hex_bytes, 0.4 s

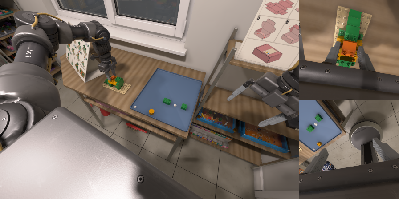R 325 338 218, -21 98 7, 64 18 -75, 110. L -254 541 615, 0 100 0, 42 0 91, 42. Camera 625, 0 79 61, 100 0 0

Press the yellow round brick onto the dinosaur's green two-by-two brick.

7FE7F98018008007FF0006747786798008007FF9D6
